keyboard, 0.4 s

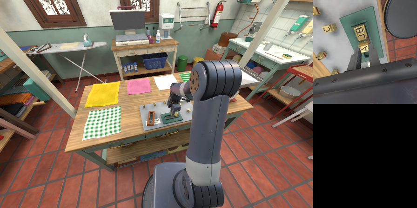R 120 610 472, 0 100 1, 24 1 -97, 19. Base. Camera 699, 0 74 67, 100 0 0

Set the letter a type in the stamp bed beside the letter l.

> d1 f3 s1 x8
